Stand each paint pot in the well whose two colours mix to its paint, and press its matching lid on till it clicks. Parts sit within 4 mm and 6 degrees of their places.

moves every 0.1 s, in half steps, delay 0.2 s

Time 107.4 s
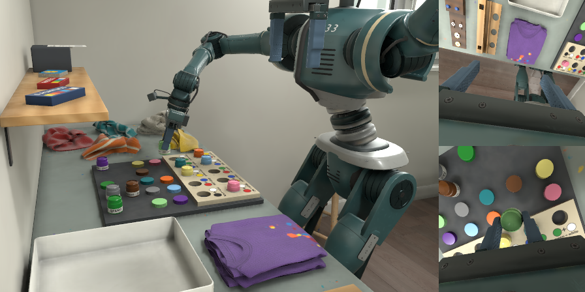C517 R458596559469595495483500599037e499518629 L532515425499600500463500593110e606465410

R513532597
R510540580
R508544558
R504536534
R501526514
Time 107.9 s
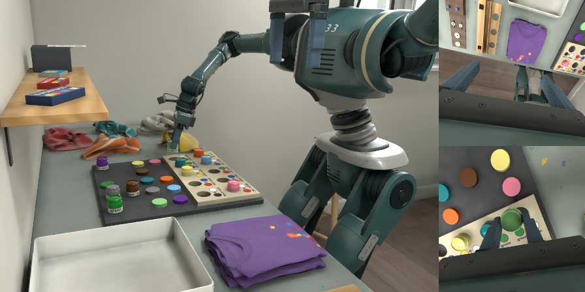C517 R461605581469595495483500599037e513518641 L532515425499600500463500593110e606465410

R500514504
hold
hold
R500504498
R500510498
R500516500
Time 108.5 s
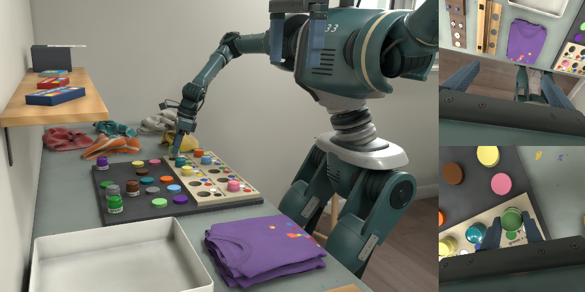C517 R461609583469595495483499599037e513519641 L532515425499600500463500593110e606465410

R500520500
R500520500
R500516500
R500510500
hold
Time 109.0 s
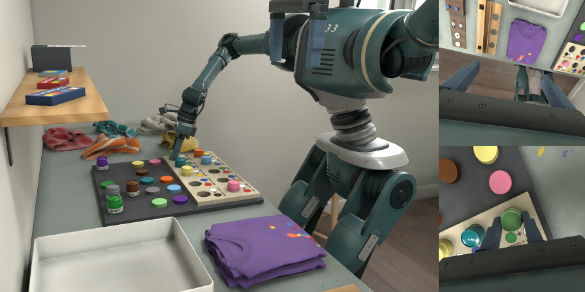C517 R461613583469595495483499599037e511520640 L532515425499600500463500593110e606465410

hold
R500500500498500500510
R500500500498500500507
hold
hold
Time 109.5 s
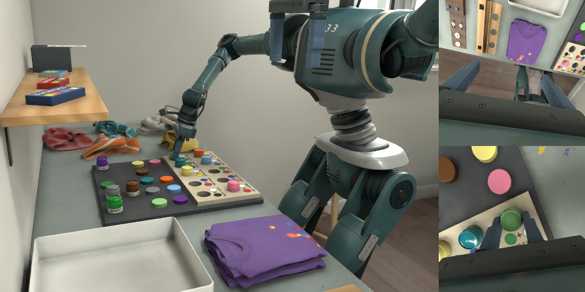C517 R461614583469595495483500599044e511520640 L532515425499600500463500593110e606465410

R492494497500500500508
R479486491
R453478483e475492482
R426474473
R405472465
R399476463
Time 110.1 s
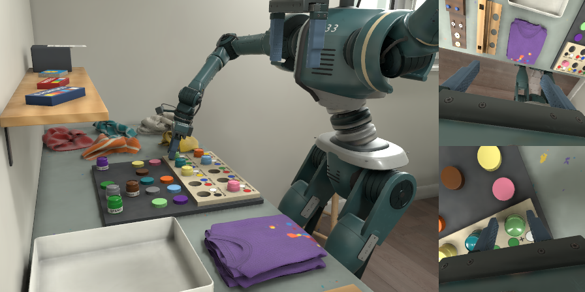C517 R454611581469595494483500599052e506519636 L532515425499600500463500593110e606465410

R395478463502500500500
R395480461
R397484461
R397486463
R401490465
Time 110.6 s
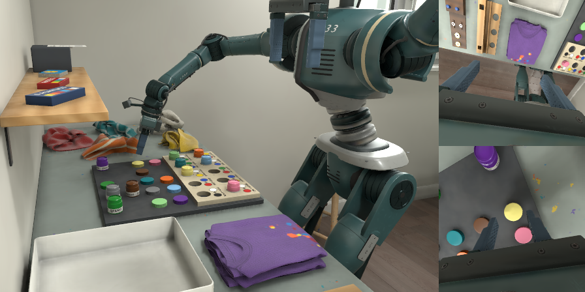C517 R427605570470595495483500599052e492521619 L532515425499600500463500593110e606465411

R413494468
R434500477
R457504487
R478506496
hold
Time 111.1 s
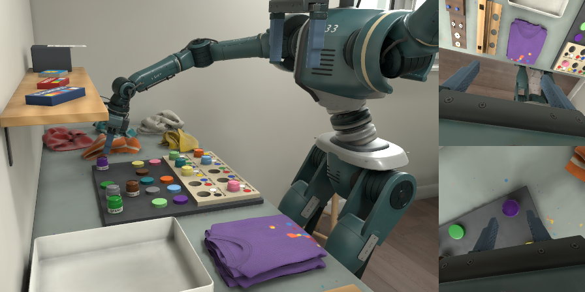C517 R407603562470595495483500599052e484525602 L532515425499600500463500593110e606465411

hold
hold
R498516500
R498532500
R500542500
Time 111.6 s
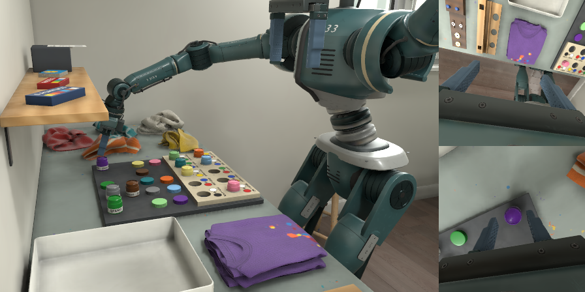C517 R404604562469595495483500599052e483526598 L532515425499600500463500593110e606465411

R498540502
R500530500
R500518500500500500480
R502508500
hold
